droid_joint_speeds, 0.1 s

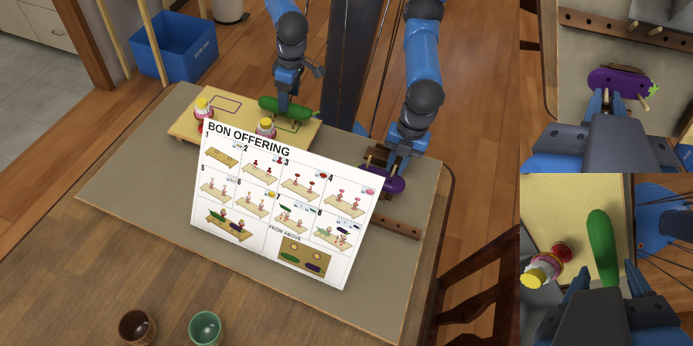R joints -32 -7 111 -1 -103 122, 344 -52 871, 1 0 -100, -100 0 -1, 64. L joints 13 -6 100 2 -88 -13, 417 285 818, 11 0 -99, 0 -100 0, 20. Torso joints 755. Base. Camera 1095 247 1595, -53 -29 -80, -44 90 -3

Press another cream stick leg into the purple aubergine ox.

[0.00, 0.00, -0.01, 0.00, 0.00, 0.00, 0.32, 0.00, 0.00, 0.00, 0.00, 0.00, 0.00, 0.79, 0.001, 0.000, 0.000, 0.00]
